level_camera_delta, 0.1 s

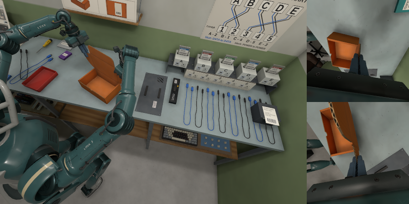R -128 614 531, -30 94 19, 56 1 83, 2. L -354 612 683, 28 94 -19, 56 0 83, 2. Base. Camera 779, 7 86 51, 100 -8 0

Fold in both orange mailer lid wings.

R500500499500503500499 L500500499500497500499 B500500500
